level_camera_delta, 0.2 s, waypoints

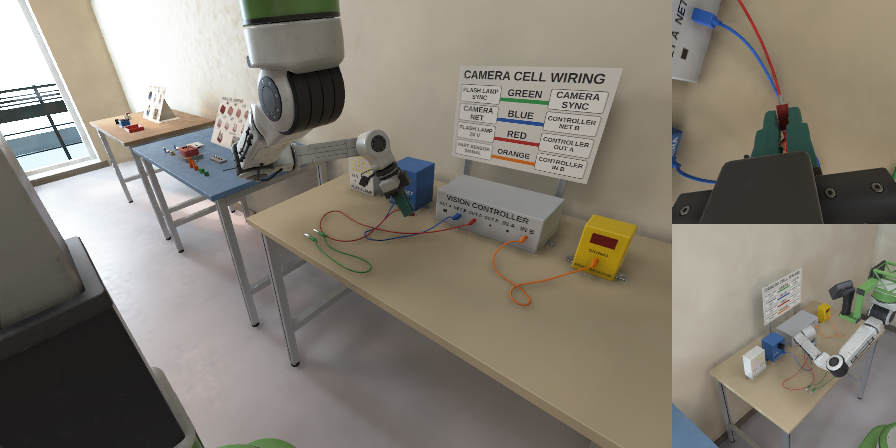R 174 496 897, 42 89 -14, -31 0 -95, 11. Base. Camera 595, -4 51 86, 100 8 0

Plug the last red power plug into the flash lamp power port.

R479496551500480500489 B500500500
